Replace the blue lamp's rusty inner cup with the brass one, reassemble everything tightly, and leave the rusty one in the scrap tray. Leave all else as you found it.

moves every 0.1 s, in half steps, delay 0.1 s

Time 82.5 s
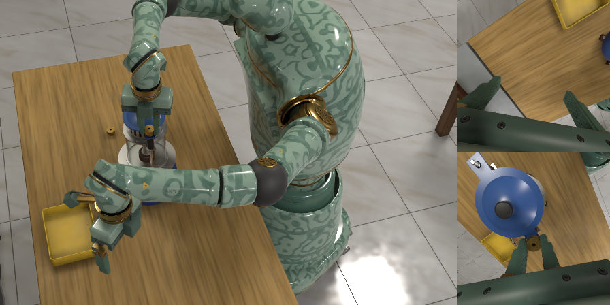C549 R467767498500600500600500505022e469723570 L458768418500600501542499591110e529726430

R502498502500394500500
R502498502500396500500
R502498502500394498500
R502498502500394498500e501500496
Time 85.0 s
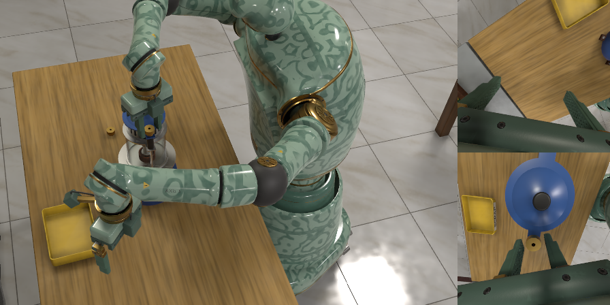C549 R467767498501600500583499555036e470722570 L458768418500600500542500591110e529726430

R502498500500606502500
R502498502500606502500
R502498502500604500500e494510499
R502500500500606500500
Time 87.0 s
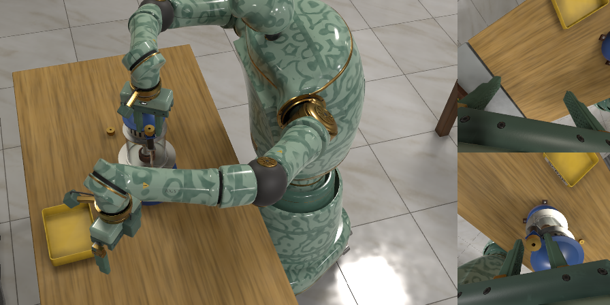C549 R467767498500600500404500528036e466732567 L458768418500600501542499591110e529726430

hold
R502500500500500500464
hold
hold
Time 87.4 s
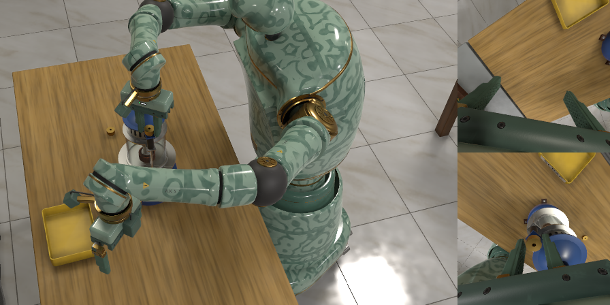C549 R467767498500600500405500531023e466733567 L458768418500600501542499591110e529726430

hold
R502498502500492500500
R502498502500454500500
R502498502498414500500e499492506
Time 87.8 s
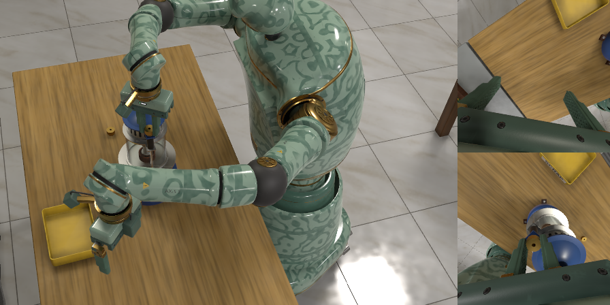C549 R467767498500600500403500523023e466732567 L458768418500600501542499591110e529726430

R502498500498398500500
R502498500500394500500
R502498500500394500500
R502498502500396498500
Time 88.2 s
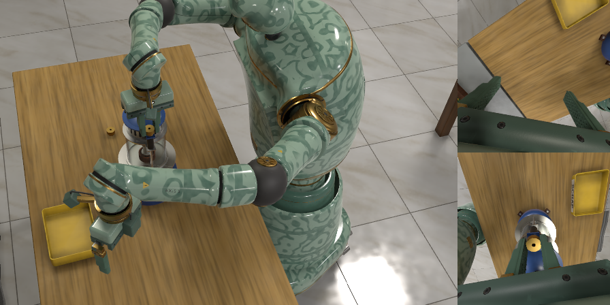C549 R467767498500600500414500449023e467730568 L458768418500600500542500591110e529726430

R502498502500396500500
R502498500498394500500e501492504
R502498500500394500500
R502498502500396500500
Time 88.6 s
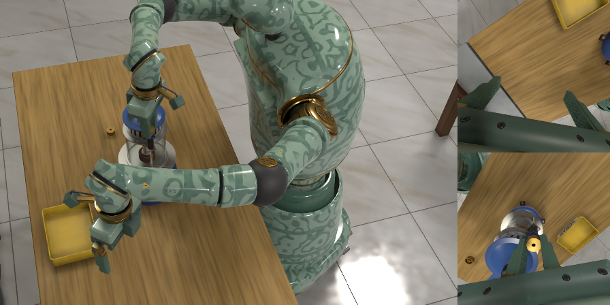C549 R467767498500600500479500402023e467727569 L458768418500600501542499591110e529726430

R502498500500396500500
R502496500500396498500
R502496502500396500500
R502498502498394500500e499496506
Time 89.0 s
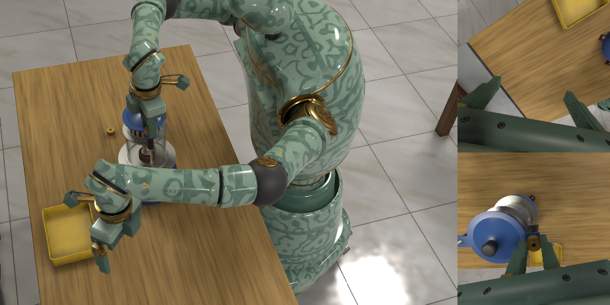C549 R467767498500600500556500417023e469724569 L458768418500600501542499591110e529726430

R502498502498394500500
R502498500500396498500
R502498500500394500500
R502498500500396500500
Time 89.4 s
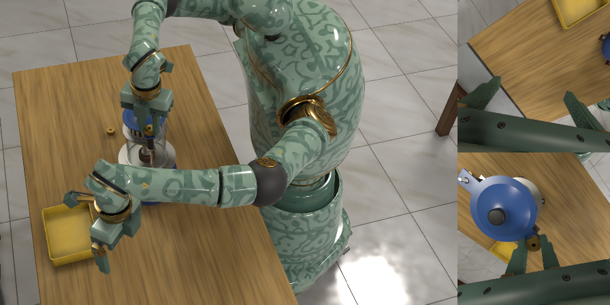C549 R467767498500600500599500484023e469723570 L458768418500600500542500591110e529726430

R502498502500396500500
R502498502500394500500
R502498502500394500500
R502498500500394498500
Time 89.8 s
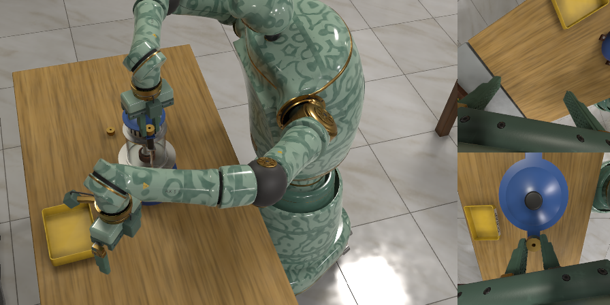C549 R467767498500600500580500560023e470721570 L458768418500600501542499591110e529726430

R502498500500394498500
R502498502500394500500
R500498502500394500500
R502498500500394500500
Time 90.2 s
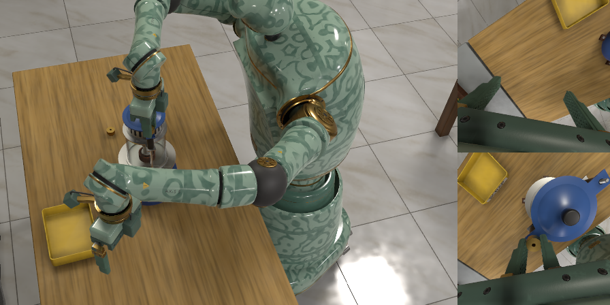C549 R467767498500600500511500599023e471720570 L458768418500600501542499591110e529726430

R502498500500396500500
R500498502500402500500
R500494502500438500500
R502492500
